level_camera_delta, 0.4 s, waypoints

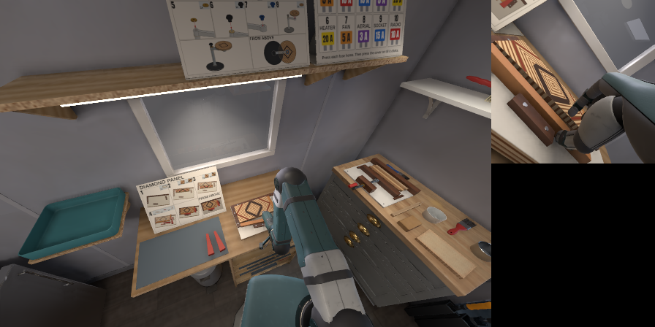R 116 893 447, 2 88 48, -26 -46 85, 15, tips 15 26 124, 15 69 125, 6 44 74. Base. Camera 942, 0 70 71, 100 0 0

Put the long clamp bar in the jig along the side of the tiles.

R494499525504500500501t500500500i500499500m500500499
